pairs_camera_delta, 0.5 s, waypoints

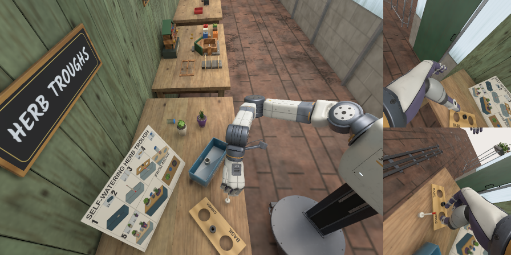R 148 234 702, -16 66 73, 6 74 -66, 12, tips 15 28 124, 15 66 125, 6 43 74, -10 40 66, -21 39 59. L 266 409 341, -74 -9 66, 49 -75 44, 96, tips 15 12 123, 21 -106 124, 4 -106 125, -13 -107 122, -28 -104 102. Camera 859, -8 -64 -76

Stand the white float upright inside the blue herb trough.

R: position x=+0 y=+4 z=+6 rotation rx=-0.9 ry=-6.4 rz=-1.1 grip=+1 thumb thumb_x=+0 thumb_y=+0 thumb_z=+0 index index_x=-1 index_y=+0 index_z=+0 middle middle_x=+0 middle_y=+0 middle_z=+0 ring ring_x=+0 ring_y=+0 ring_z=+0 little little_x=+0 little_y=+0 little_z=+0 | L: position x=+0 y=+0 z=+0 rotation rx=+0.0 ry=-0.1 rz=-0.1
